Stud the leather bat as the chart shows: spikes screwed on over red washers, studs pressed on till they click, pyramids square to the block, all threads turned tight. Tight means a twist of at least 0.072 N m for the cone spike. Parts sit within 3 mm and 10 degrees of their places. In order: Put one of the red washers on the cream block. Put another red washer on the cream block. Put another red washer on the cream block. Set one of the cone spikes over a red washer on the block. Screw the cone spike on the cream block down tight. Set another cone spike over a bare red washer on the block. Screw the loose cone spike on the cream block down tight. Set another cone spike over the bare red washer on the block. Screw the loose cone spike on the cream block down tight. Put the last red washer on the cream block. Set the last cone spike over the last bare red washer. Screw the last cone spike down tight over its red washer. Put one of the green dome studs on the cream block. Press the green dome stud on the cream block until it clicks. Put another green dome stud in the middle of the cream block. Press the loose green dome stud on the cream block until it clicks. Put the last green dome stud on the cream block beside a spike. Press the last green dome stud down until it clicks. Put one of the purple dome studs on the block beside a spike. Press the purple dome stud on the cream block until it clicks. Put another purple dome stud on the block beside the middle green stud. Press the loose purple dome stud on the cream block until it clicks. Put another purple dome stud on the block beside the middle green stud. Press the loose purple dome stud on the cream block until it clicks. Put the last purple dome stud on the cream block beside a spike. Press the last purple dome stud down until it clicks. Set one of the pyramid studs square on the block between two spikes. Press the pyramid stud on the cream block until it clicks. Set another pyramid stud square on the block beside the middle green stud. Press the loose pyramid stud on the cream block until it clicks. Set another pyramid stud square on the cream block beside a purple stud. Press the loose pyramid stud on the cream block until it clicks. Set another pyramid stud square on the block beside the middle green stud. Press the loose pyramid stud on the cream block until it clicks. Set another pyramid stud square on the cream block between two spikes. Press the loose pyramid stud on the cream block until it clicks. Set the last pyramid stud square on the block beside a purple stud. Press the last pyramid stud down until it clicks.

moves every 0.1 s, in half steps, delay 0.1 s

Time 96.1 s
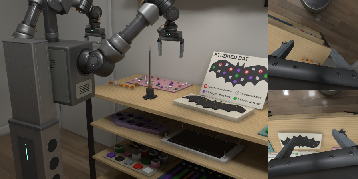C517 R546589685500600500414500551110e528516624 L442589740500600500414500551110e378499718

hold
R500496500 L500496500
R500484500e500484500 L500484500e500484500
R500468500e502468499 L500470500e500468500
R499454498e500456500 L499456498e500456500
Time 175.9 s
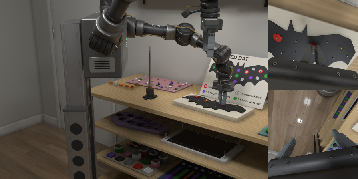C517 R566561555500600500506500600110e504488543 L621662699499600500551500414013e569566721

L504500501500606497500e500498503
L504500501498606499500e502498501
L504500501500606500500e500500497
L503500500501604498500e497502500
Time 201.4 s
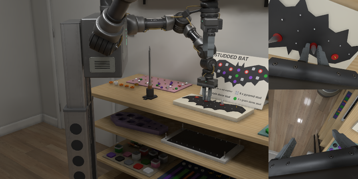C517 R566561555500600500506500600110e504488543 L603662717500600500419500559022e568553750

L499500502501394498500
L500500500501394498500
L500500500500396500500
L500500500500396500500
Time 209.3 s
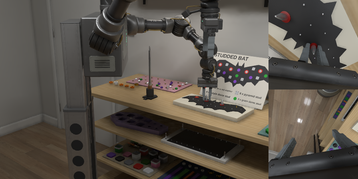C517 R566561555500600500506500600110e504488543 L603662717500600500401500486022e567560754

L499500502500394500500
L499500502500394500500
L500500500500394500500
L501500498501394498500
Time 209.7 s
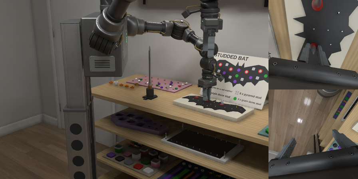C517 R566561555500600500506500600110e504488543 L603662717500600500440500420022e566565756

L498500499501396498500
L498500499500394500500
L500500500500396500500e496516505
L499502502500396500500
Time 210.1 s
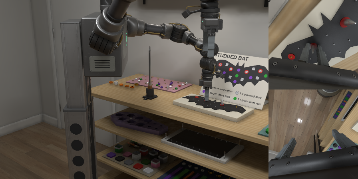C517 R566561555500600500506500600110e504488543 L603662717500600500513500401022e565570757

L500500500500394500500e499504502
L500498500500394500500
L501498498500394500500e501496498
L500502500500394500500
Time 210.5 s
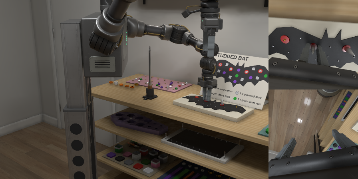C517 R566561555500600500506500600110e504488543 L603662717500600500579500438022e564571758

L500500500500394500500e501496498
L499500502500394500500
L500498500500394500500e501494498
L499500502500394500500
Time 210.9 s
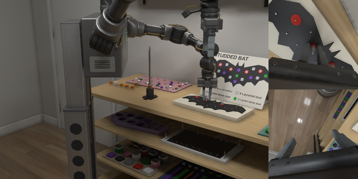C517 R566561555500600500506500600110e504488543 L603662717500600500599500512022e564571758

L501498498500396500500e501496498
L500502500499394502500
L500500500500396500500e501496498
L499500502500392500500
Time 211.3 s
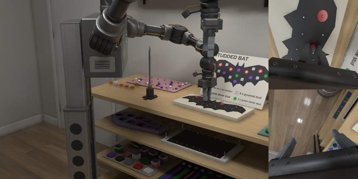C517 R566561555500600500506500600110e504488543 L603662717500600500570500571022e564571758

L498498499500394500500e501494498
L499500502500402500500
L501500498500436500500
hold
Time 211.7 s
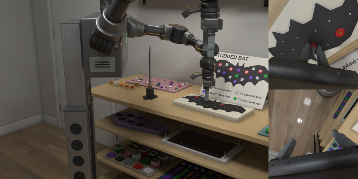C517 R566561555500600500506500600110e504488543 L603662717500600500502500600022e564571758

L500500500
L499498502500502500478
hold
L500500500500500500500
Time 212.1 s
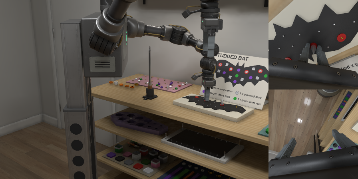C517 R566561555500600500506500600110e504488543 L603662717500600500501500600013e564572758

hold
L500500500500506500500
L500500500500544500500e504484498
L500500500500582500500
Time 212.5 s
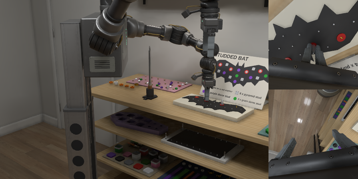C517 R566561555500600500506500600110e504488543 L603662717500600500514500599013e565570757

L500500500500602500500
L500500500500604500500
L500500500500606500500
L500500500500606500500e505470491
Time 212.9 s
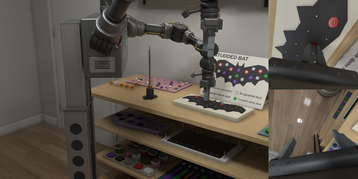C517 R566561555500600500506500600110e504488543 L603662717500600500572500570013e566566757

L500500500500606500500
L502500501500606500500
L502500501500606500500
L502500501500606500500
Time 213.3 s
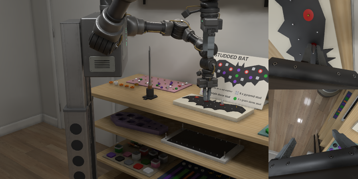C517 R566561555500600500506500600110e504488543 L603662717500600500599500490013e567561755

L502500501500606500500
L502500501501606498500e506470484
L502500501501604498500e505480488
L502500501500606500500e500490494
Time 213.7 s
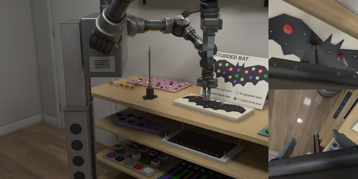C517 R565561555500600500506500600110e504488543 L603662717500600500564500423013e567556752

L503500500500606500500e500502500
L503500500500606500500e502504501
Re502500501 L503500500498606499500
L503500500498606499500e499498502
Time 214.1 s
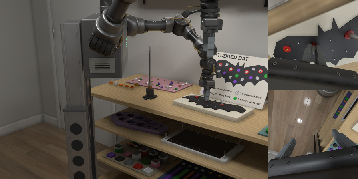C517 R565561555500600500506500600110e504489544 L602662717500600500492500400013e568556752

L503500500500606500500e499506502
L503500500500604500500e499506502
L503500500498606499500e500500503
L504500498498608499500e500498500
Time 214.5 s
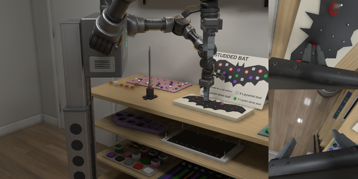C517 R566561555500600500506500600110e504488543 L603662717500600500424500435013e567556752

L503500497500606500500e501502498
Re499502502 L501500498500604500500
L501500498500604500500e501498498
L501500498500606500500
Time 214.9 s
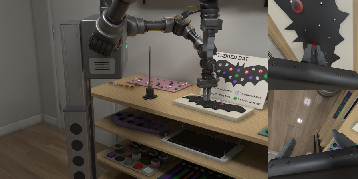C517 R566561555500600500506500600110e504488543 L603662717500600501400500507013e568555751

L501498498499606502500
L501498498499598502510
L500498497500564500509
hold
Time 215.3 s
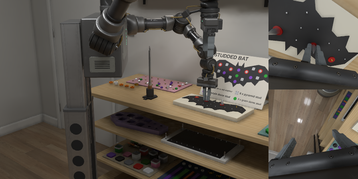C517 R566561555500600500506500600110e504488543 L603662717500600500425500566015e568552749

hold
hold
hold
hold
hold
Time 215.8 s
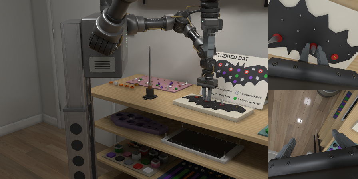C517 R566561555500600500506500600110e504488543 L603662717500600500426500567022e568552749

L500500500500458500500
L500500500500414500500
L500502503500394500500
L500502503500394500500
